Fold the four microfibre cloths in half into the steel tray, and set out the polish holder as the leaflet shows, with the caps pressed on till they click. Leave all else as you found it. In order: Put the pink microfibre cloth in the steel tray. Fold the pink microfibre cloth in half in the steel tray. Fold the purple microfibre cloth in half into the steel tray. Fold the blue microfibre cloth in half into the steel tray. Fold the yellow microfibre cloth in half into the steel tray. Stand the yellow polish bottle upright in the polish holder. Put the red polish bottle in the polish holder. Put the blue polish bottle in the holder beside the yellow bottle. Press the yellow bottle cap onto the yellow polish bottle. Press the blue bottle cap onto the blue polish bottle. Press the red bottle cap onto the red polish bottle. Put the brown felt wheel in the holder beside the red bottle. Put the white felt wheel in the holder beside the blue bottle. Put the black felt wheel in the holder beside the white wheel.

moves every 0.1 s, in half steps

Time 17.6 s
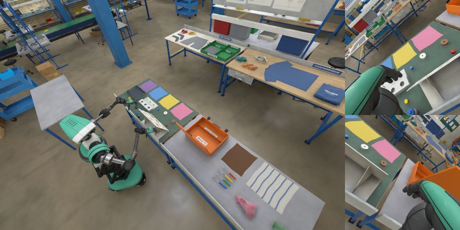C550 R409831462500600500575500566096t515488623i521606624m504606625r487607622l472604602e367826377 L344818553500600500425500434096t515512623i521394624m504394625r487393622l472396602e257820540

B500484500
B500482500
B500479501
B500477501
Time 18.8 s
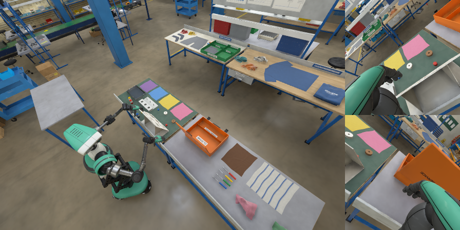C550 R435831434500600500575500566096t515488623i521606624m504606625r487607622l472604602e392826350 L370818525500600500425500434096t515512623i521394624m504394625r487393622l472396602e281820513

B500455501
B500453501
B500451500
B500449500
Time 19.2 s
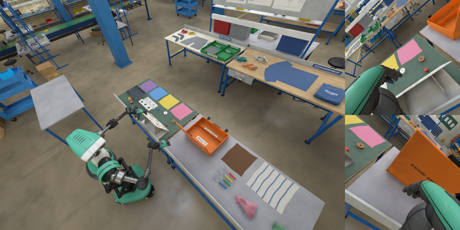C550 R448831419500600500575500566096t515488623i521606624m504606625r487607622l472604602e405826335 L383818510500600500425500434096t515512623i521394624m504394625r487393622l472396602e294820498

B500447500
B500445500
B500444500
B500443501
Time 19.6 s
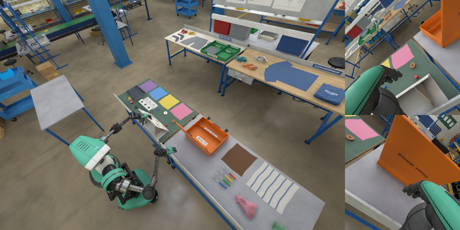C550 R464831401500600500575500566096t515488623i521606624m504606625r487607622l472604602e421826317 L399818492500600500425500434096t515512623i521394624m504394625r487393622l472396602e310820480

B500442501
B500440500
B500439500
B500438500
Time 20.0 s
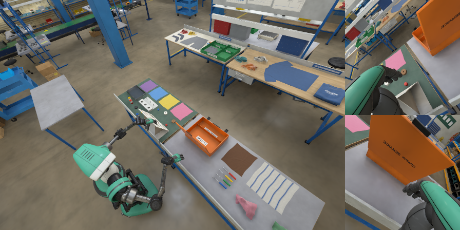C550 R481831382500600500575500566096t515488623i521606624m504606625r487607622l472604602e438826298 L416818473500600500425500434096t515512623i521394624m504394625r487393622l472396602e327820461

B500437500
B500436500
B500436501
B500436501
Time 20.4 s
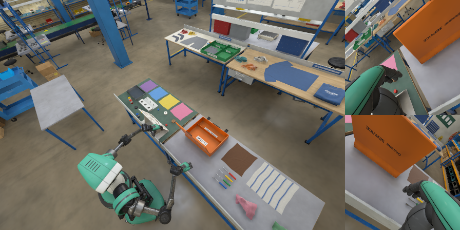C550 R500831361500600500575500566096t515488623i521606624m504606625r487607622l472604602e456826278 L434818452500600500425500433096t515512623i521394624m504394625r487393622l472396602e345820441

B500435500
B500435500
B500435501
B500435501
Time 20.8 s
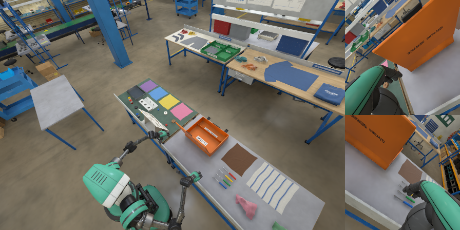C550 R519831341500600500575500567096t515488623i521606624m504606625r487607622l472604602e475826258 L453818432500600500425500433096t515512623i521394624m504394625r487393622l472396602e364820420

B500435500
B500435500
B500436500
B500436500
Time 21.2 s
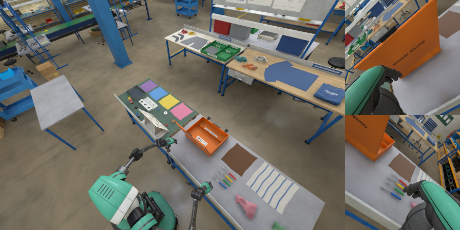C550 R537831320500600500575500567096t515488623i521606624m504606625r487607622l472604602e494826237 L472818411500600500425500433096t515512623i521394624m504394625r487393622l472396602e382820399

B500437500
B500438501
B500439501
B500440500
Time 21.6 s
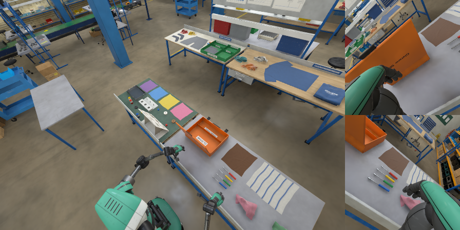C550 R555831301500600500574500567096t515488623i521606624m504606625r487607622l472604602e512826217 L489818391500600500426500433096t515512623i521394624m504394625r487393622l472396602e400820379

B500441500
B500443500
B500444501
B500445500
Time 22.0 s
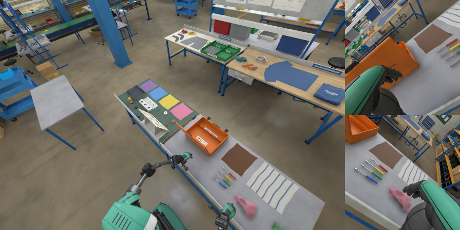C550 R572831282500600500574500567096t515488623i521606624m504606625r487607622l472604602e529826199 L506818373500600500426500433096t515512623i521394624m504394625r487393622l472396602e417820361

B500447500
B500449500
B501451501
B501452501
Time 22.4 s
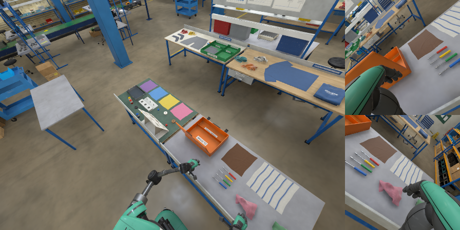C550 R587831266500600500574500567096t515488623i521606624m504606625r487607622l472604602e544826182 L521818357500600500426500433096t515512623i521394624m504394625r487393622l472396602e432820344

B500454500
B499456500
B500459500
B500461500
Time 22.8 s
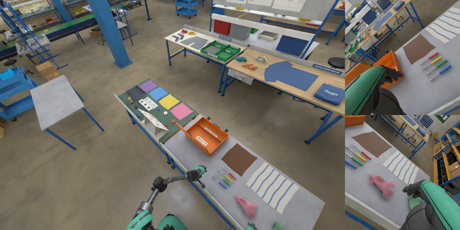C550 R599831252500600500574500567096t515488623i521606624m504606625r487607622l472604602e557826168 L533818343500600500426500433096t515512623i521394624m504394625r487393622l472396602e445820330

B500464500
B500466500
B500469500
B500471500
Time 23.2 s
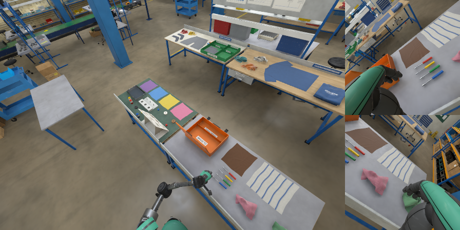C550 R609831242500600500574500567096t515488623i521606624m504606625r487607622l472604602e567826157 L543818333500600500426500433096t515512623i521394624m504394625r487393622l472396602e455820319

B500473501
B500476501
B500479500
B500482499
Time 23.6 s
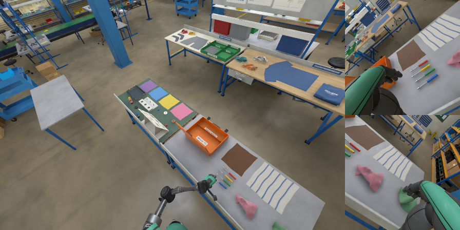C550 R615831235500600500574500567096t515488623i521606624m504606625r487607622l472604602e574826150 L549818325500600500426500433096t515512623i521394624m504394625r487393622l472396602e462820311

B500484500
B500487500
B500490500
B500493500
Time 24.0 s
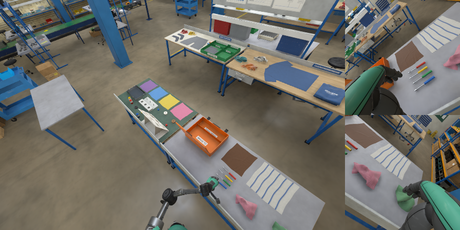C550 R619831231500600500574500567096t515488623i521606624m504606625r487607622l472604602e578826145 L553818321500600500426500433096t515512623i521394624m504394625r487393622l472396602e466820307

hold
hold
hold
hold
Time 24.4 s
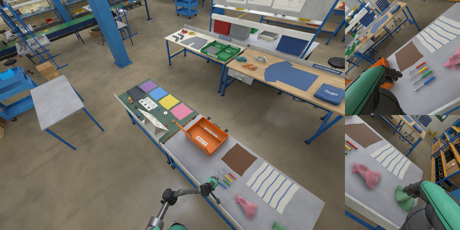C550 R619831231500600500574500567096t515488623i521606624m504606625r487607622l472604602e579826145 L553818322500600500426500433096t515512623i521394624m504394625r487393622l472396602e466820306

hold
hold
hold
B501496500
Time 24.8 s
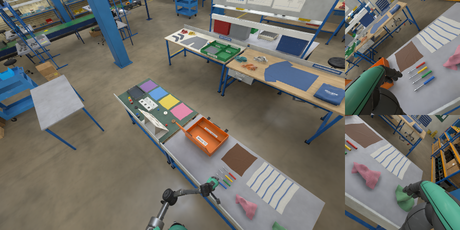C550 R619831231500600500574500567096t515488623i521606624m504606625r487607622l472604602e578826145 L553818321500600500426500433096t515512623i521394624m504394625r487393622l472396602e466820307

B503489500
B506481500
B508475501
B510468501
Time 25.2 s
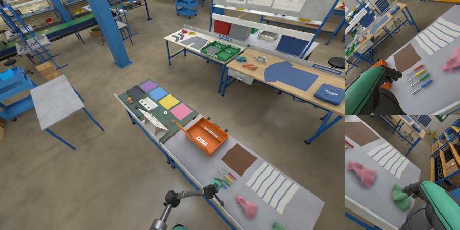C550 R627831227500600500574500567096t515488623i521606624m504606625r487607622l472604602e585826141 L560818317500600500426500433096t515512623i521394624m504394625r487393622l472396602e472820303

B511462500
B513457500
B515452501
B517447501
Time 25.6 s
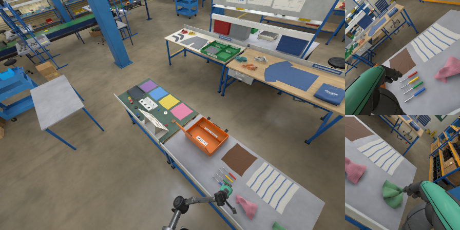C550 R644831217501600500574500567096t515488623i521606624m504606625r487607622l472604602e601826132 L577818307500600500426500433096t515512623i521394624m504394625r487393622l472396602e488820293

B518442501
B518439500
B519435501
B520433501
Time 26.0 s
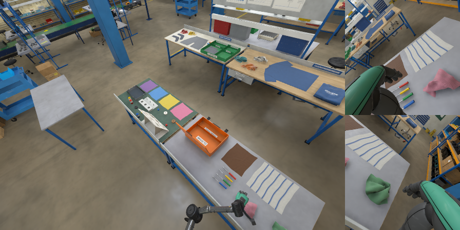C550 R668831202500600500574500567096t515488623i521606624m504606625r487607622l472604602e625826118 L602818293500600500426500433096t515512623i521394624m504394625r487393622l472396602e512820279

B521431501
B521431500
B522430501
B522430501
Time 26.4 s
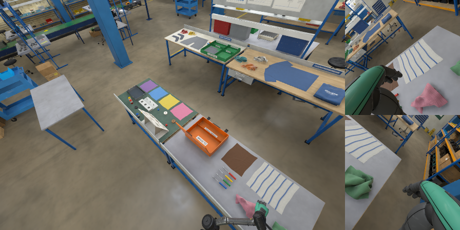C550 R695831187500600500574500568096t515488623i521606624m504606625r487607622l472604602e652826103 L629818277500600500426500432096t515512623i521394624m504394625r487393622l472396602e539820263

B521431501
B520434501
B519436501
B519439500
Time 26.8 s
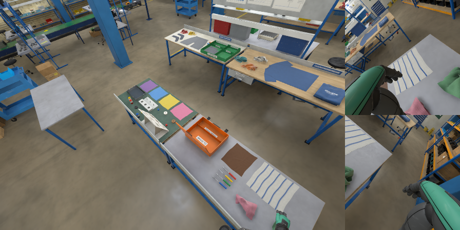C550 R721831172500600500574500568096t515488623i521606624m504606625r487607622l472604602e678826088 L654818262500600500426500432096t515512623i521394624m504394625r487393622l472396602e564820248

B518443500
B516447501
B514451501
B513457501
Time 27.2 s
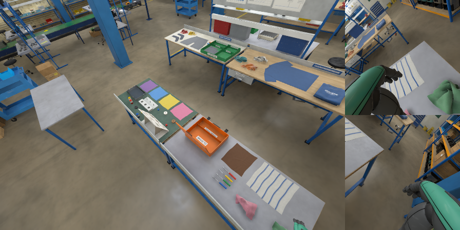C550 R742831161500600500573500568096t515488623i521606624m504606625r487607622l472604602e699826076 L675818250499600500427500432096t515512623i521394624m504394625r487393622l472396602e585820236

B512463500
B509469500
B507476500
B505483501
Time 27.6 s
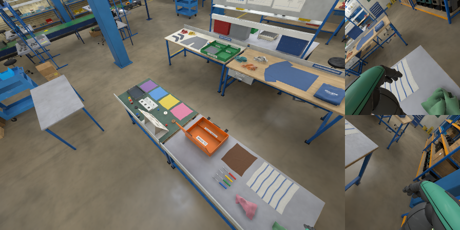C550 R753832154500600500573500568096t515488623i521606624m504606625r487607622l472604602e712826068 L686818244499600500427500432096t515512623i521394624m504394625r487393622l472396602e598820229

B504490500
B501495501
B500495507
B500489517
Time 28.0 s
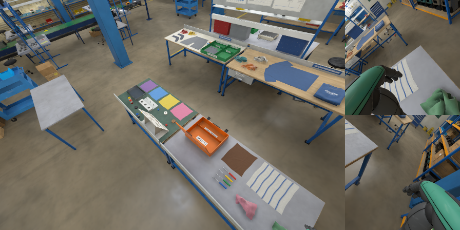C550 R754831155500600500572500569096t515488623i521606624m504606625r487607622l472604602e715826068 L685818244500600500428500431096t515512623i521394624m504394625r487393622l472396602e600820227

B501481529
B501473540
B501466550
B502460559
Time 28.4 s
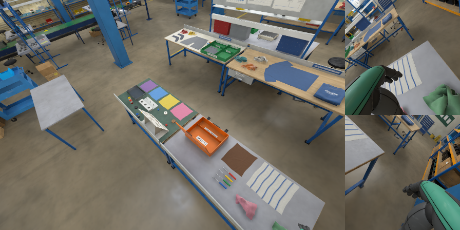C550 R757831166500600500563500578096t515488623i521606624m504606625r487607622l472604602e728826073 L678818245500600500437500422096t515512623i521394624m504394625r487393622l472396602e595820218

B503455566
B503452572
B504450576
B504448579
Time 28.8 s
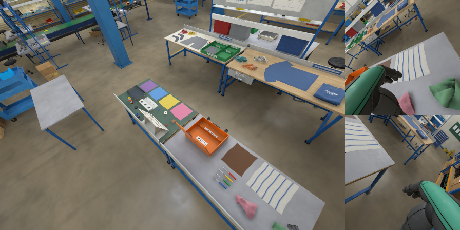C550 R759831184500600500545500589096t515488623i521606624m504606625r487607622l472604602e750826087 L664818244500600500455500410096t515512623i521394624m504394625r487393622l472396602e589820201

B504448579
B504449578
B504451575
B503454570
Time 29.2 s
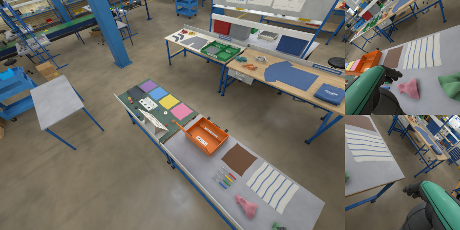C550 R756831204500600500523500597096t515488623i521606624m504606625r487607622l472604602e770826108 L650818241500600500477500403096t515512623i521394624m504394625r487393622l472396602e587820182

B502458563
B502464555
B501470546
B501477535
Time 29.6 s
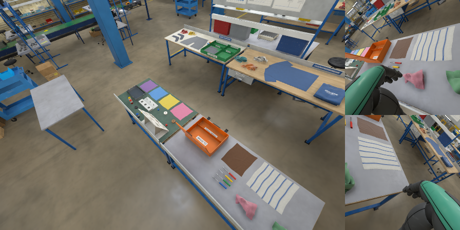C550 R752831217500600500508500600096t515488623i521606624m504606625r487607622l472604602e781826125 L642818237500600500493500400096t515512623i521394624m504394625r487393622l472396602e588820167

B500484524
B500492512
hold
hold
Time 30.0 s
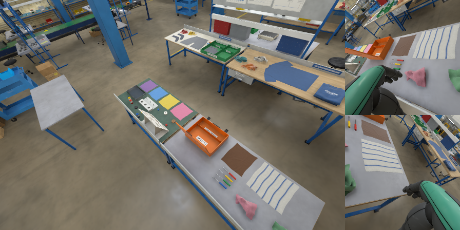C550 R750831219500600500504500600096t515488623i521606624m504606625r487607622l472604602e783826130 L640818236500600500496500400096t515512623i521394624m504394625r487393622l472396602e589820163

hold
hold
hold
B500499501
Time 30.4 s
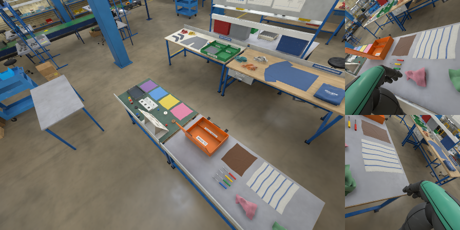C550 R750831219500600500504500600096t515488623i521606624m504606625r487607622l472604602e783826130 L639818236500600500496500400096t515512623i521394624m504394625r487393622l472396602e589820163

B500496507
B500491518
B500484530
B501477541
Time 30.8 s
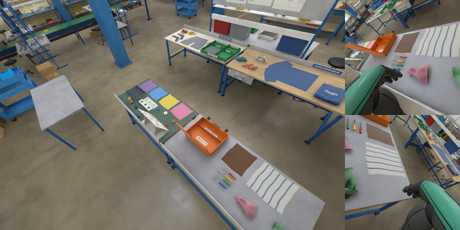C550 R746831224501600500498500600096t515488623i521606624m504606625r487607622l472604602e784826136 L634818233500600500502500400096t515512623i521394624m504394625r487393622l472396602e589820159

B502471552
B502467561
B502463568
B502460573
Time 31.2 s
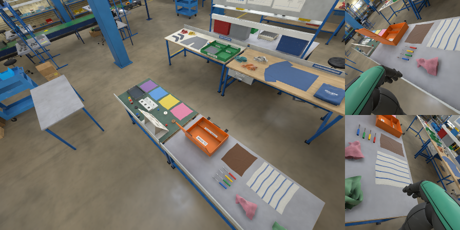C550 R734831237500600500479500598096t515488623i521606624m504606625r487607622l472604602e788826156 L623818225500600500521500402096t515512623i521394624m504394625r487393622l472396602e591820145

B503459577
B503458578
B503458577
B503459575
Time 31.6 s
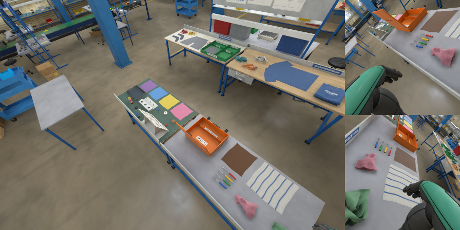C550 R716831250500600500457500590096t515488623i521606624m504606625r487607622l472604602e787826183 L610818212500600500543500410096t515512623i521394624m504394625r487393622l472396602e598820127

B503462571
B502465565
B502469557
B501474547
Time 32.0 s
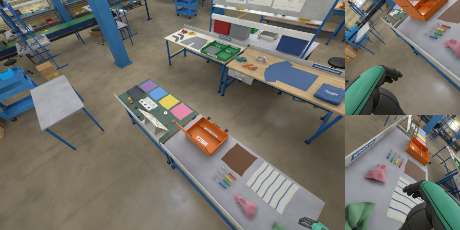C550 R699831257500600500441500581096t515488623i521606624m504606625r487607622l472604602e781826205 L602818200500600500559500419096t515512623i521394624m504394625r487393622l472396602e607820113

B501480536
B500487525
B500493513
hold
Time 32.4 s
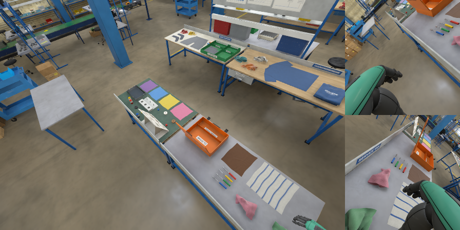C550 R694831258500600500436500577096t515488623i521606624m504606625r487607622l472604602e778826214 L600818196500600500564500423096t515512623i521394624m504394625r487393622l472396602e611820108

B500496500
B500491499
B500486500
B500482500
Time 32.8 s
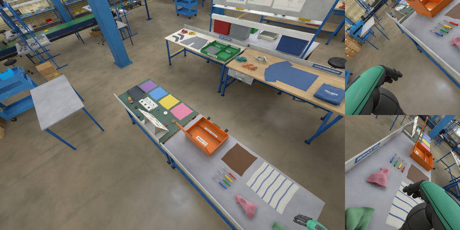C550 R696831260500600500436500577096t515488623i521606624m504606625r487607622l472604602e780826216 L603818198500600500564500423096t515512623i521394624m504394625r487393622l472396602e614820110

B500477500
B500473499
B500469500
B500465500
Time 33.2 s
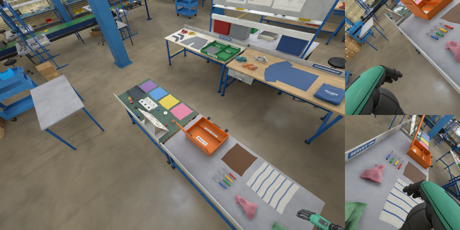C550 R706831268500600500436500577096t515488623i521606624m504606625r487607622l472604602e789826223 L612818206500600500564500423096t515512623i521394624m504394625r487393622l472396602e623820118

B500462500
B500458499
B500455499
B500451500
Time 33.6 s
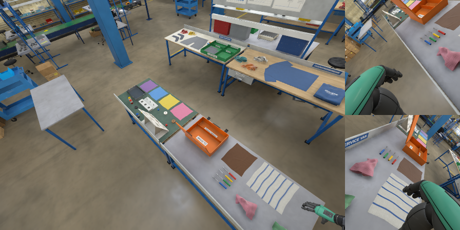C550 R720831280500600500436500577096t515488623i521606624m504606625r487607622l472604602e803826235 L627818219500600500564500423096t515512623i521394624m504394625r487393622l472396602e636820129

B500449500
B500446500
B500444499
B500441499
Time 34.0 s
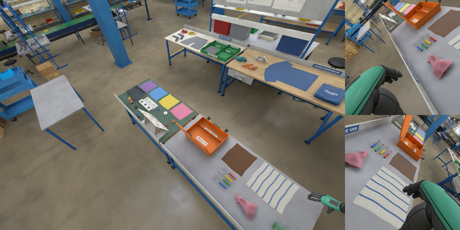C550 R739831296500600500437500577096t515488623i521606624m504606625r487607622l472604602e820826249 L645818234500600500563500423096t515512623i521394624m504394625r487393622l472396602e654820144

B500439500
B500438500
B500437499
B500437499
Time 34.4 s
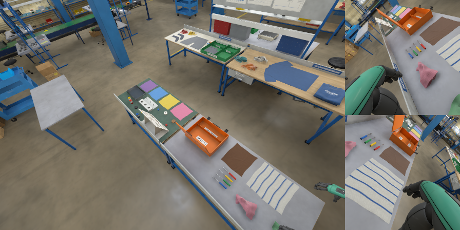C550 R760831313500600500437500577096t515488623i521606624m504606625r487607622l472604602e841826266 L666818251500600500563500423096t515512623i521394624m504394625r487393622l472396602e674820162

B500436500
B500436500
B500436499
B500436499
